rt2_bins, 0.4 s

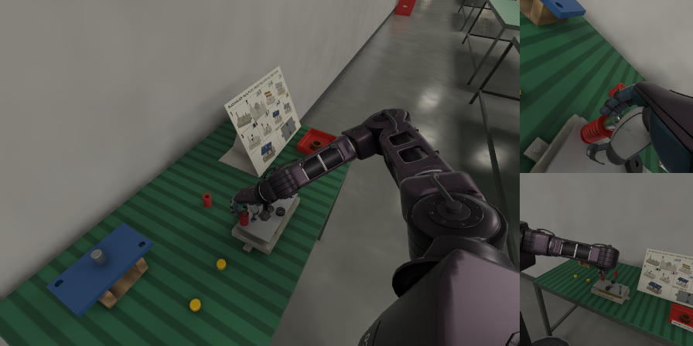R 431 -297 890, 0 0 -100, 100 -6 0, 41, tips 12 13 104, 20 66 105, 5 66 106, -9 34 55, -18 33 48. Base. Camera 226 103 1493, 28 -67 -69, -90 -43 5

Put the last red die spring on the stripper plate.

0 129 128 133 128 128 128 125 128 128 128 128 128 128 128 128 128 128 128 128 128 128 129 128 128 128
